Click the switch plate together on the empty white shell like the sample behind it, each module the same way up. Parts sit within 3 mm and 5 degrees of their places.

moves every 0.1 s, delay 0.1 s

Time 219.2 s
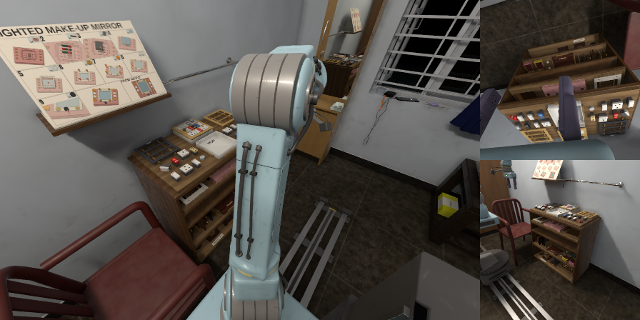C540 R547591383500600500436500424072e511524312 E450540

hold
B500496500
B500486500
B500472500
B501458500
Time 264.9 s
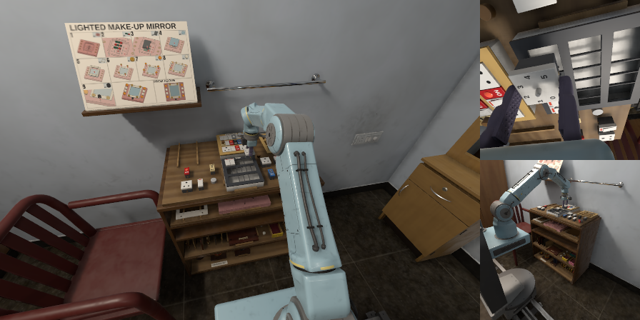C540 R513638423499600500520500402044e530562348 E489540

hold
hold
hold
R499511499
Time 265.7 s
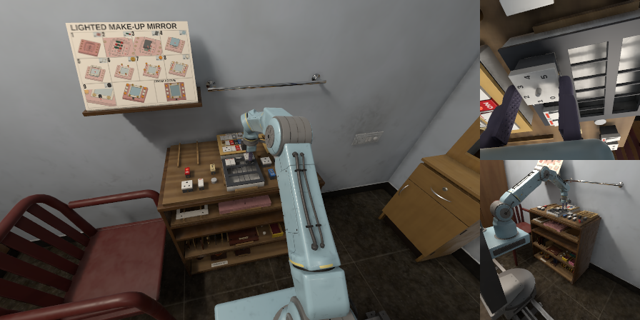C540 R513647423500600500520500402044e530565350 E489540

R500503500
hold
hold
R500507500
R500514500
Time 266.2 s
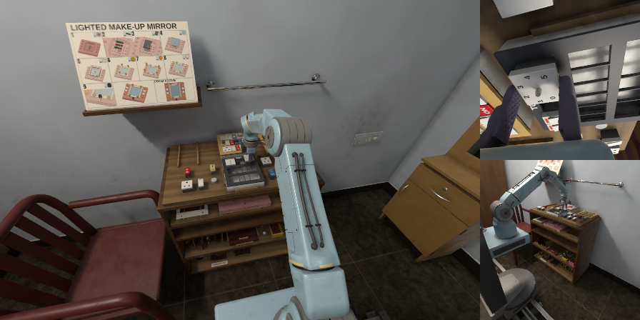C540 R513648423499600500520500402044e530566350 E489540

R500518500
R500516500
R500517500
hold
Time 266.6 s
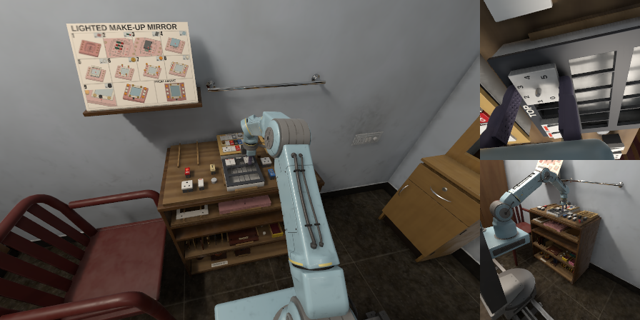C540 R512651424499600501520501402044e530567352 E489540

hold
R501508500
R501501500498500499510
R500499500498500499509
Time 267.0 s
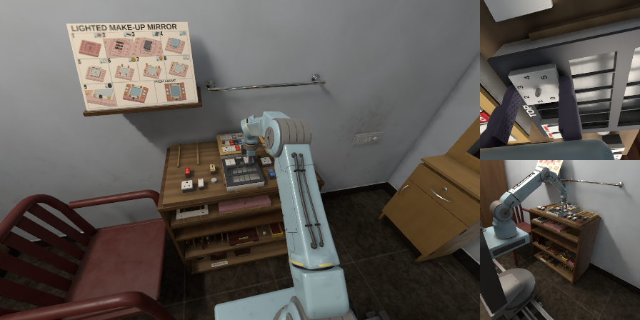C540 R513651423499600501520501402044e531566351 E489540

hold
R500499500
R500498500500500500500
R500494500
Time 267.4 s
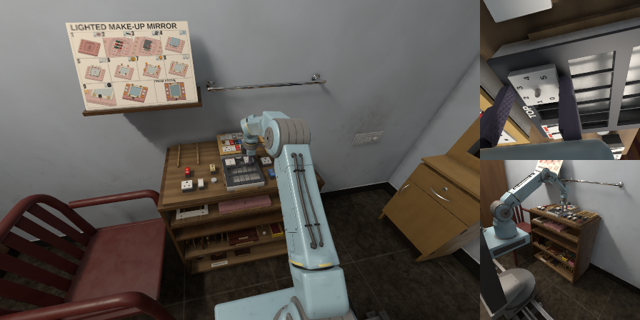C540 R513651423500600500520500402053e530567351 E489540

R502489500
R510484501
R521484503
R534491505
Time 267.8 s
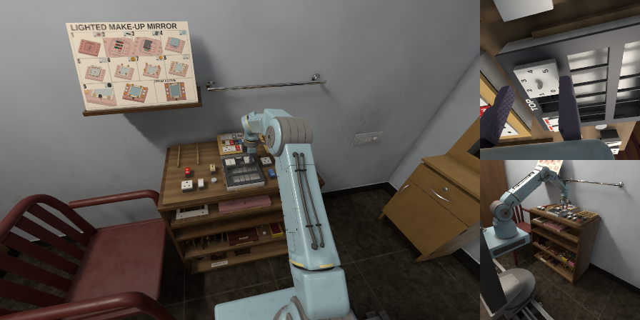C540 R516646423500600500520500402053e533564349 E489540

R544499507
R548504507
R548505507
R544505506
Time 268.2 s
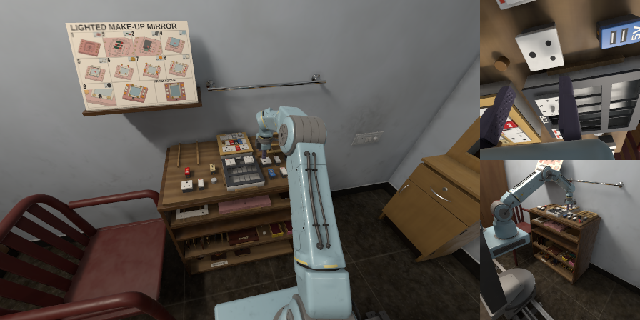C540 R534645426500600500520500402053e543566350 E489540

R538505505
R526504503
R516502502
R507501501
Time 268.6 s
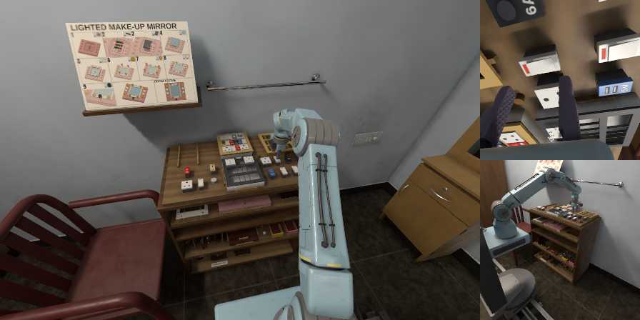C540 R548647428500600500520500402053e550568351 E489540

R502501501500501499500
hold
R499500500500500500500
R500501499
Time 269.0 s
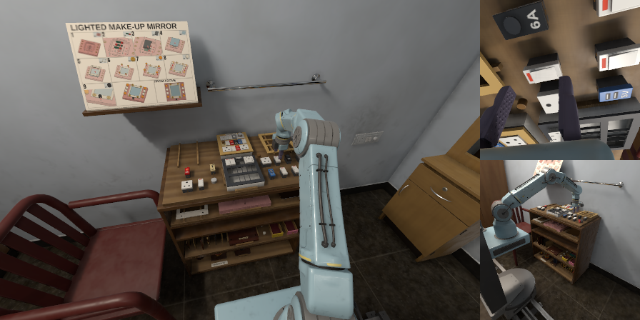C540 R550647428500600500519500402053e550568352 E489540

R499508499
R498515499
R498517499
R499514500
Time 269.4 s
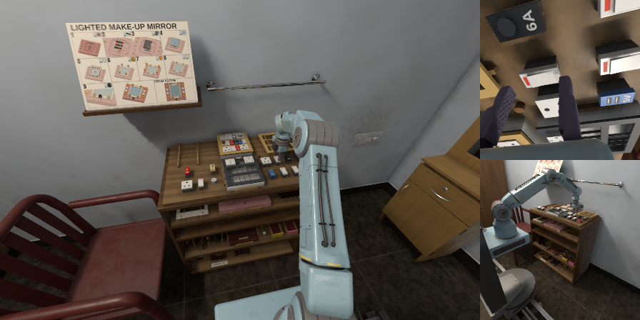C540 R549651428500600500520500402053e550570352 E489540

R500508501
hold
hold
R500500500501499500482
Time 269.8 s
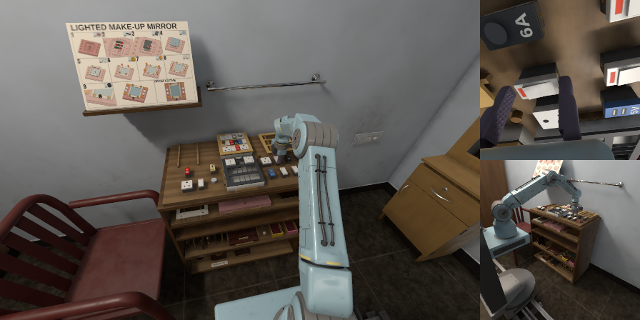C540 R549654428500600500519500402053e550571353 E489540

hold
R500500500500500500500
hold
hold
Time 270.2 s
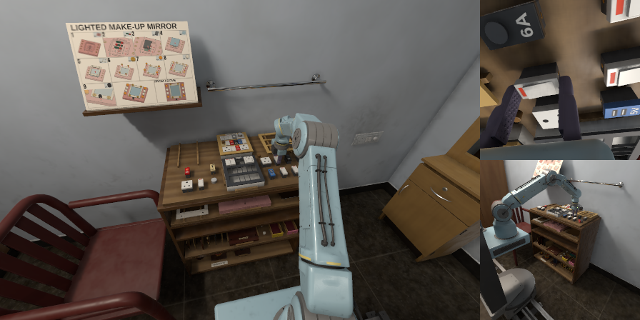C540 R549654428500600500520500402044e550571353 E489540

hold
hold
hold
R499494500
R498486500
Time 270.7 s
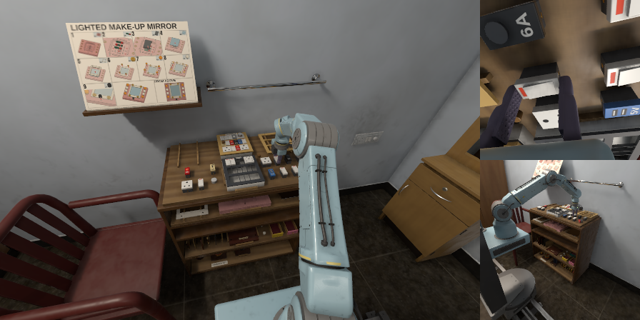C540 R549654428500600500520500402044e550570353 E489540

R491475499
R481468497
R467472494
R456481492
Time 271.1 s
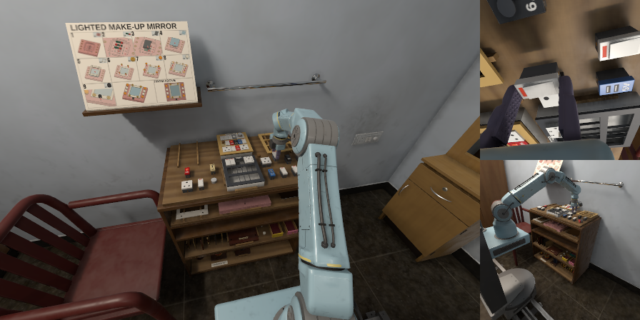C540 R543643427500600501520501402044e545564349 E489540

R450489492
R448491492
R448495492
R448498491
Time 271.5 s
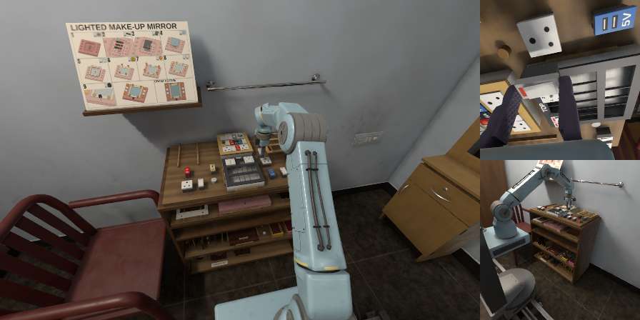C540 R518638423500600500520500402044e534561347 E489540

R452501492
R458502493
R469504495
R482505497
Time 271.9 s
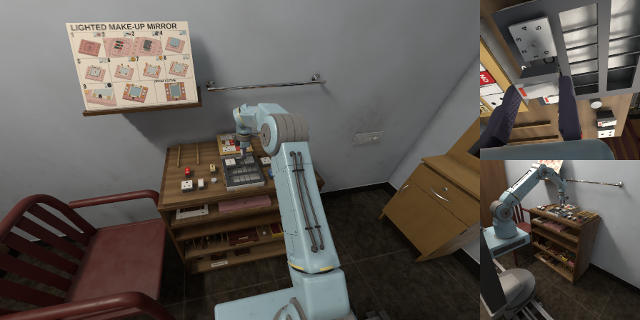C540 R502639420500600500520500402044e524562346 E489540

R493504499
R498502500
hold
hold
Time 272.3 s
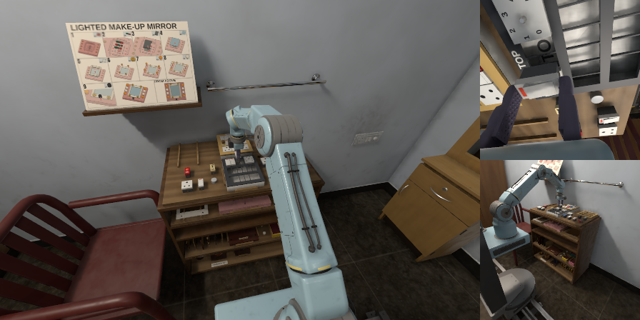C540 R498640420500600500520500402044e523562347 E489540

R500508501500499501500
R499516502
R499519501
R499516500
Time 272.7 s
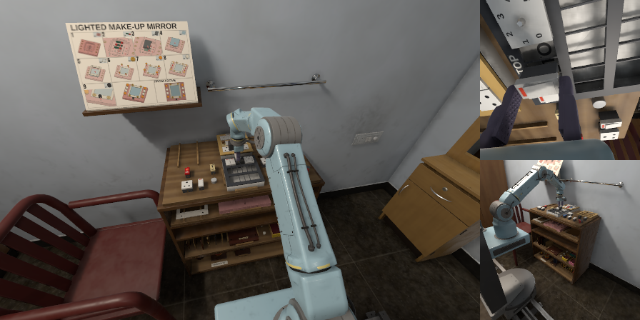C540 R498645420499600500521500402044e524565348 E489540

R500510500
hold
hold
hold
R500507500
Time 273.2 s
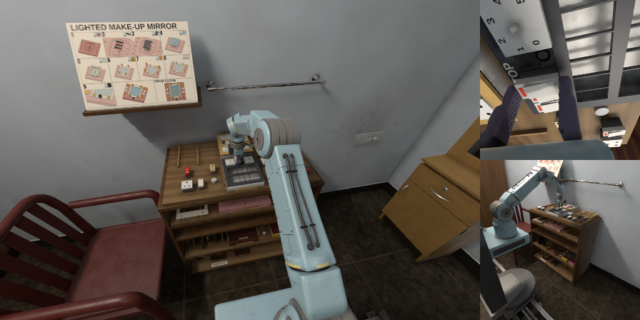C540 R498648420499600500521500402044e523566349 E489540

R500514500
R500518500
R500516500
R500517501
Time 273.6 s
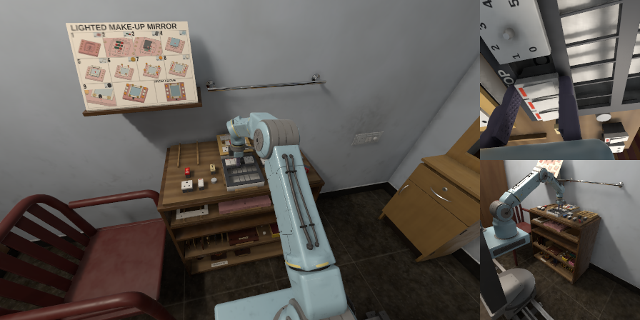C540 R498651421500600501521501402044e523567351 E489540

hold
hold
R500508501
R500501501498500500510
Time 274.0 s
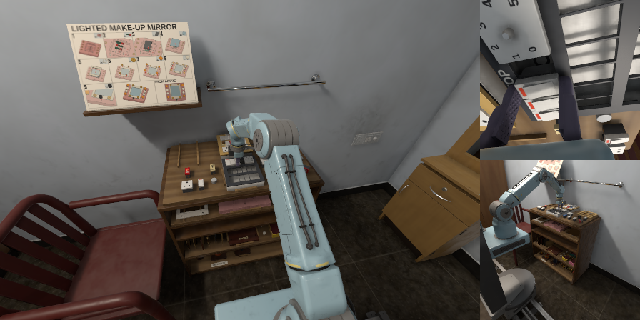C540 R498651421499600501521501402044e523567350 E489540

R500499500499500500509
hold
hold
hold
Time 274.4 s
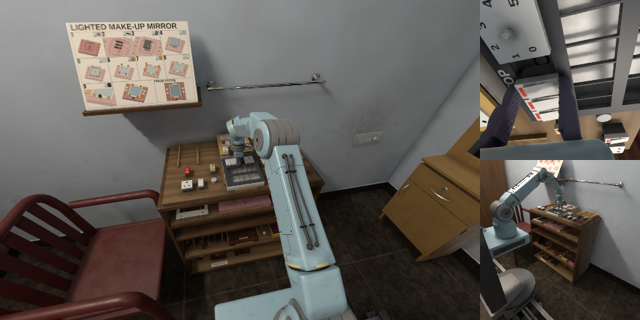C540 R498651420500600501521501402044e523567350 E489540

hold
hold
hold
R500498501
R500494501
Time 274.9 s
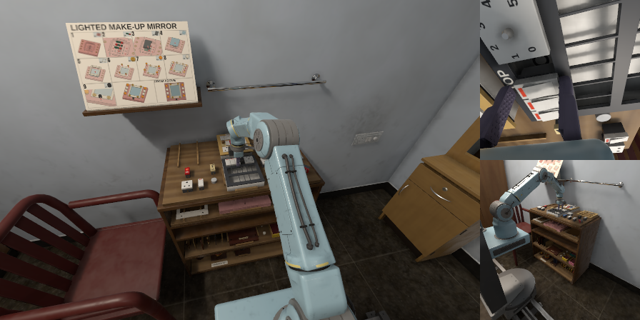C540 R498651420499600500521500402053e523567350 E489540

R502489501
R511483503
R522482504
R535489505
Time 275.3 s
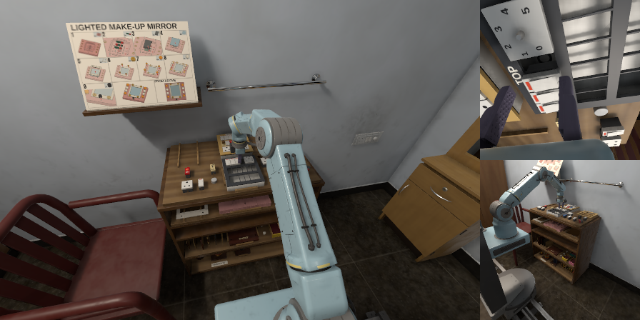C540 R503645421500600500521500402053e526564348 E489540

R543496506
R547501507
R547504507
R543507506
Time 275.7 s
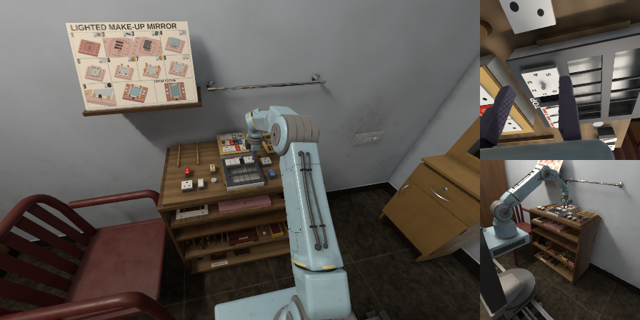C540 R522645424499600500521500402053e537564349 E489540

R537507505
R525506503
R515504502
R507502501
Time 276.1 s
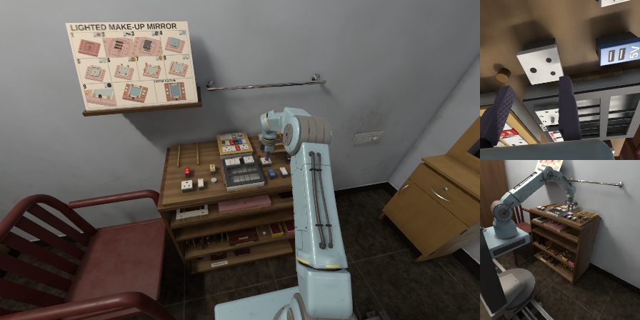C540 R534647425499600500521500402053e543565350 E489540

hold
hold
hold
R499507499
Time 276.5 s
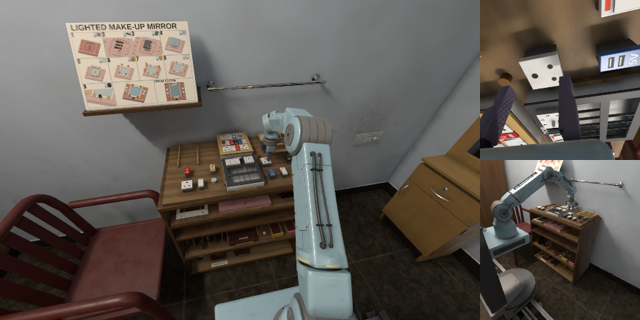C540 R535647426499600500521500402053e543565350 E489540

R499515497
R499517498499500499500
R500514500
R500508501
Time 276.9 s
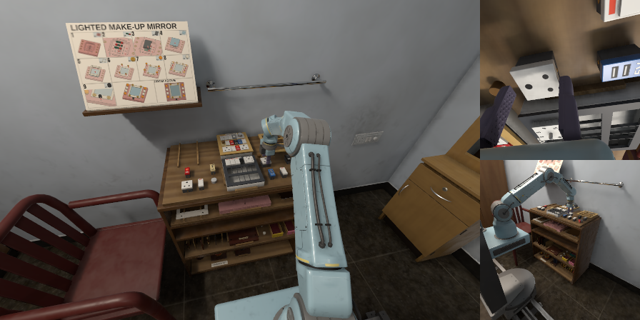C540 R535654425500600499521499402053e543568352 E489540

hold
R500500500
R500501501500500500482
hold
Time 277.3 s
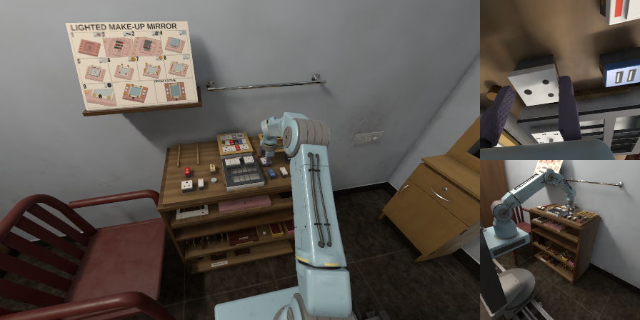C540 R535654425500600499521499402049e543568352 E489540

R500500500
hold
hold
hold
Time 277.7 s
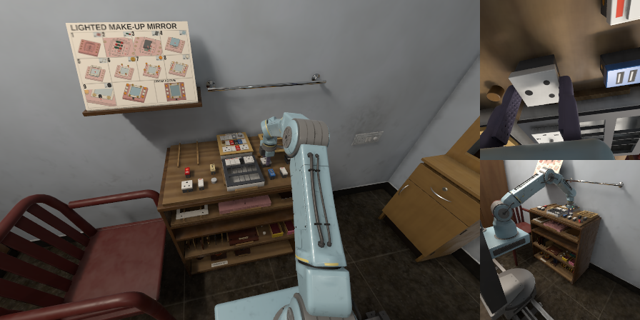C540 R535654425500600499521499402044e543568352 E489540

hold
hold
R499495499
R499488498
R496478493
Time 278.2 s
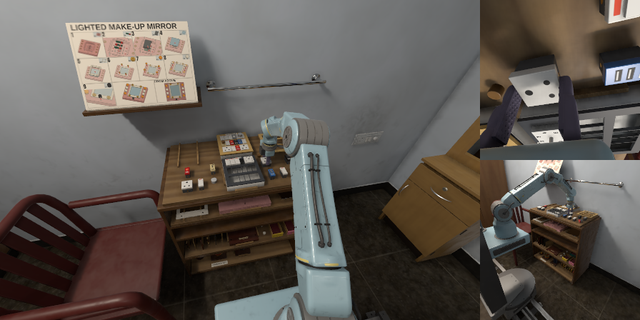C540 R534652425500600499521499402044e543567351 E489540

R492471487
R487468478
R484472471
R480484464e489468472
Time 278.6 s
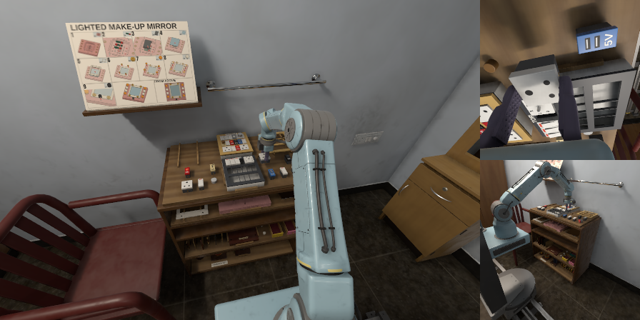C540 R529640416500600500521500402044e541555342 E489540

R478497460
R479504462500500501500
R482504468
R487503477
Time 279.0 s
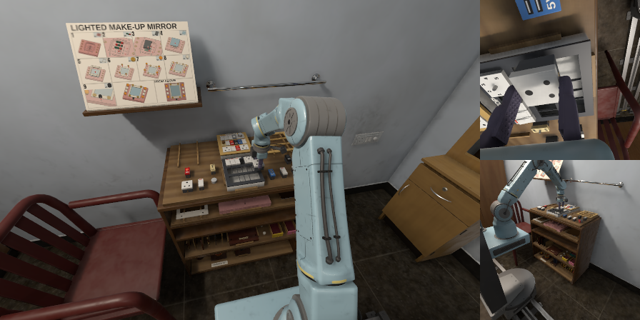C540 R520640400499600500521500402044e537545333 E489540

R492502486
R497501494
hold
hold
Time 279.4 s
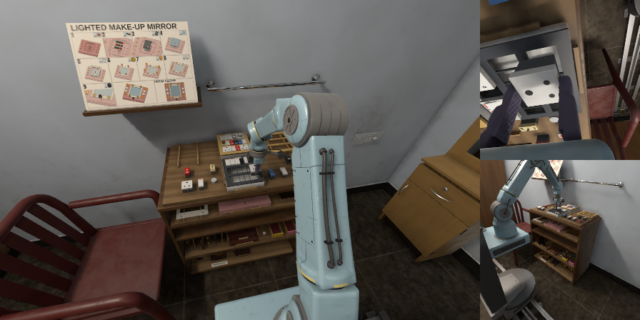C540 R518640396499600500521500402044e536543331 E489540

hold
R499507500
R499515499500500499500
R500519499
R500517500
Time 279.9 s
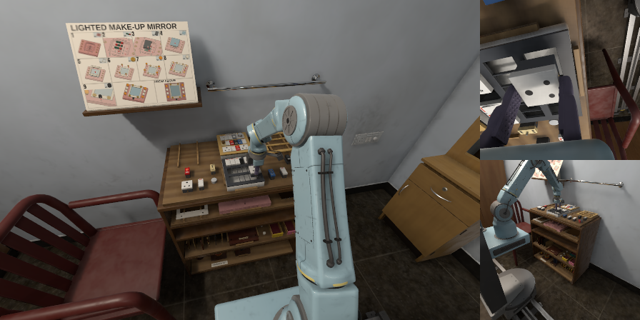C540 R518645396500600500521500402044e535545333 E489540

R500510500
hold
hold
hold
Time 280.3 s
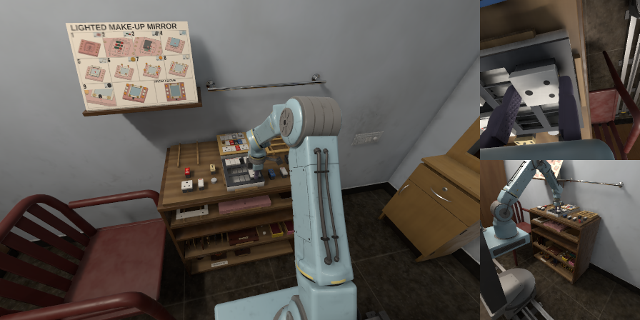C540 R518648396500600500521500402044e535546334 E489540

R500507500
R500514500
R500518500
R500516500
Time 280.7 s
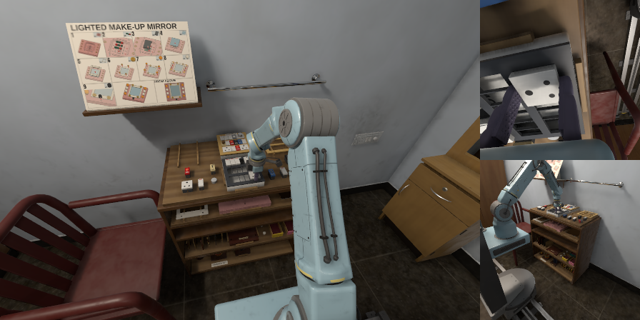C540 R518651396500600500521500402044e535548336 E489540

R500517500
hold
R500517500
hold
R500516500
R500508500
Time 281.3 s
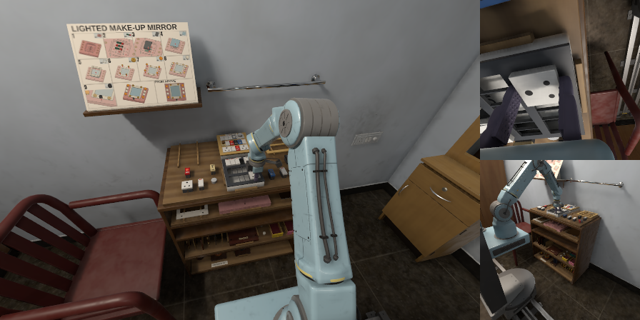C540 R518652396500600501521501402044e535548336 E489540

R500501500499500500510
R500499500499500500509
hold
hold
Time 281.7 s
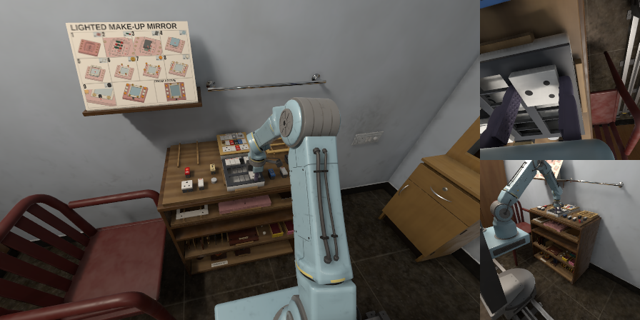C540 R518651396500600500521500402044e535547335 E489540

hold
hold
R499499501
R500494501
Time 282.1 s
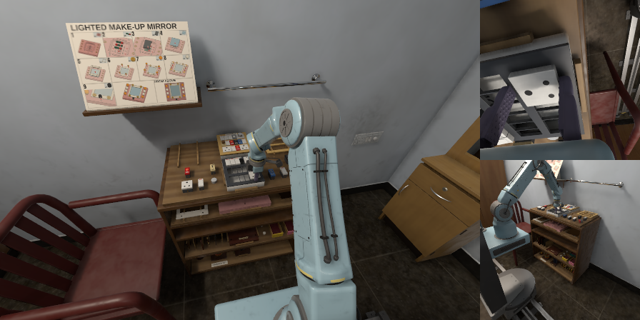C540 R518651396500600500521500402053e535548335 E489540

R502488501
R513485504
R526486508
R539493510
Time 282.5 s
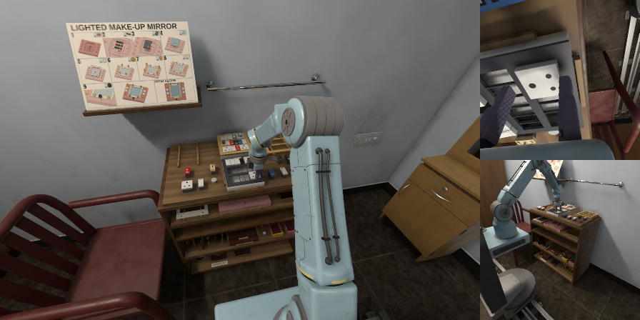C540 R524646397500600500521500402053e538546334 E489540

R546499512
R550503513
R549503513
R549502513
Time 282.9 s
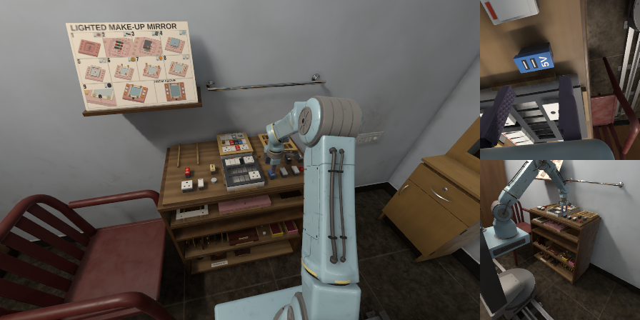C540 R542646402500600500521500402053e549548336 E489540

R548503513
R545503512
R539503510
R528501508
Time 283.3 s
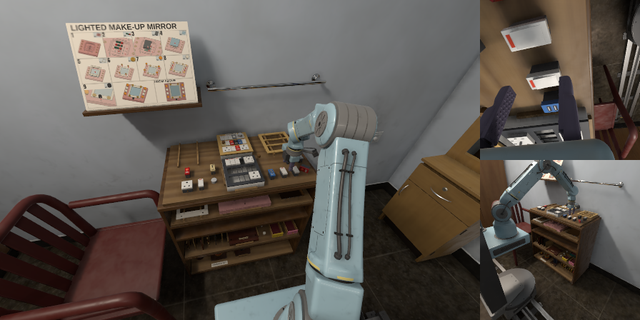C540 R562647407500600500521500402053e559553338 E489540

R517501505
R508500502
hold
hold
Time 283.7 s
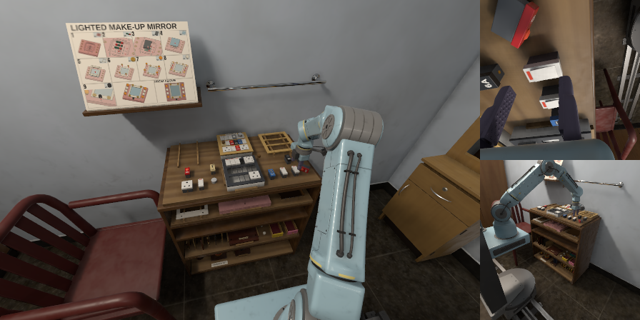C540 R569647409500600500521500402053e562555339 E489540

hold
R499508499
R499516497
R499518498
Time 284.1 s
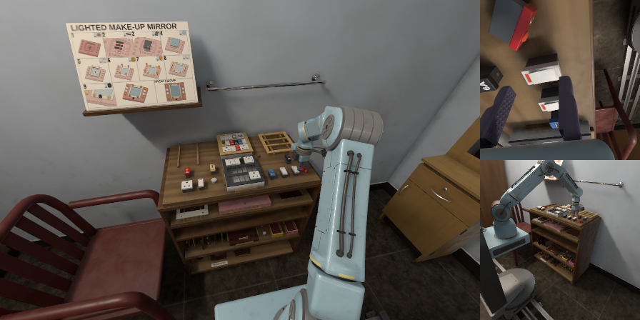C540 R568650409500600500521500402053e562556340 E489540

R500515500
R500508501
R500503501
hold
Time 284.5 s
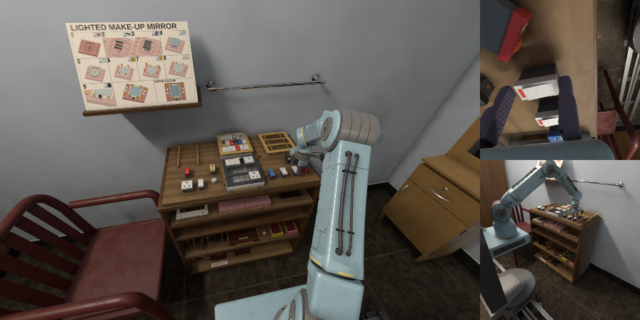C540 R568654409500600500521500402053e562557341 E489540

R500500500500500499482
R500500500
R499500500500500500500
hold
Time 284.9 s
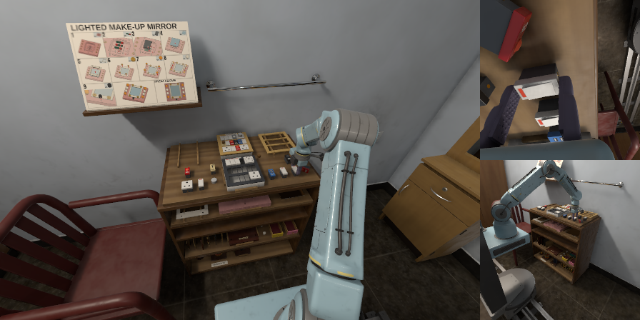C540 R568654409501600500521500402044e562557341 E489540

R500500500
hold
hold
hold
R500493500
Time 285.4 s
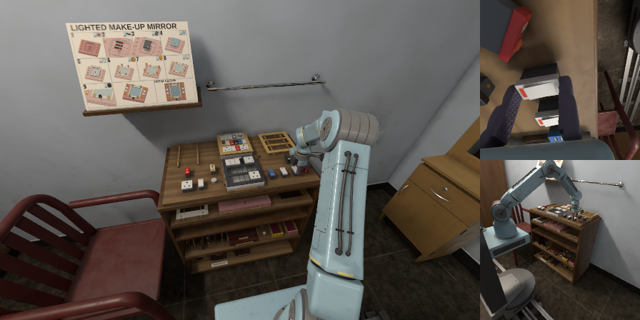C540 R568654409500600500521500402044e562557341 E489540

R498485500
R490476497
R479472495
R464478491
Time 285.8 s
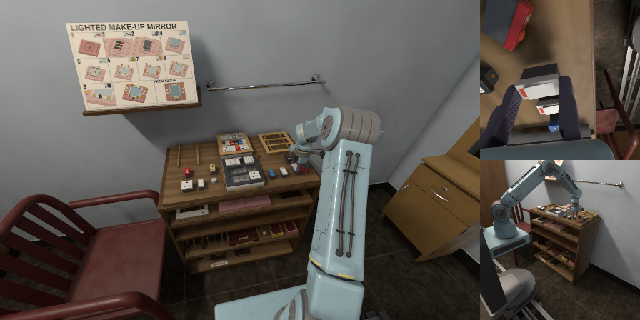C540 R565647408500600500521500402044e559552338 E489540

R453488488e473484490
R447494487e470487491
R447496487
R447498487
